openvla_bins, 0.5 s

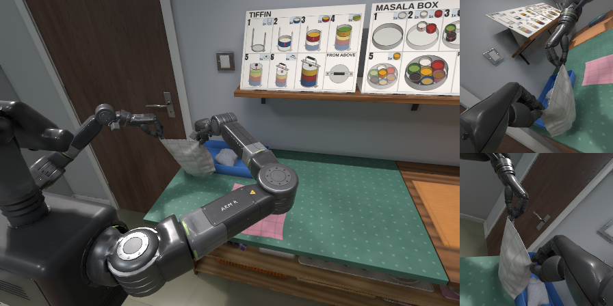R -115 -49 982, -15 60 79, -53 -72 45, 0, tips 16 42 124, 23 53 126, 4 44 124, -12 47 122, -28 49 109. L -298 -72 1032, 42 66 62, -82 58 -5, 0, tips 17 -47 123, 26 -50 126, 4 -44 124, -12 -47 122, -27 -49 109. Base. Camera 1509, -7 -83 -55

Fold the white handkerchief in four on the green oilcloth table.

117 178 108 125 130 126 0 128 128 128 128 128 128 128 128 128 128 128 128 128 128 128 116 178 108 126 126 131 0 128 128 128 128 128 128 128 128 128 128 128 128 128 128 128 128 128 128
